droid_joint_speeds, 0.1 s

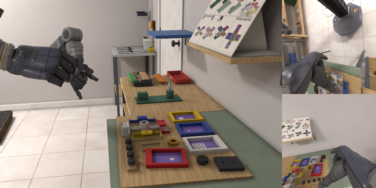R joints 62 56 -25 115 64 -88 51, 489 -295 360, 46 61 -64, 88 -42 23, 72, tips 15 -12 123, 15 105 124, 6 43 74, -10 40 66, -21 39 60. L joints 49 67 -57 99 82 -102 -103, 487 201 182, 61 1 -79, 57 69 45, 72, tips 15 12 123, 15 -106 124, 6 -44 75, -10 -40 66, -21 -39 60. Torso joints 538. Base. Camera 596 -965 517, 10 95 -31, 99 -11 -2

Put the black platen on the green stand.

[0.00, 0.01, 0.00, 0.00, 0.00, 0.00, 0.01, 0.25, 0.000, 0.000, 0.000, 0.000, 0.000, 0.000, 0.000, 0.000, 0.000, 0.000, 0.000, 0.000, 0.000, 0.000, 0.000, 0.05, 0.02, -0.05, -0.01, 0.08, 0.04, -0.03, 0.25, 0.000, 0.000, 0.000, 0.000, 0.000, 0.000, 0.000, 0.000, 0.000, 0.000, 0.000, 0.000, 0.000, 0.000, 0.000, -0.002, 0.000, 0.000, 0.00]
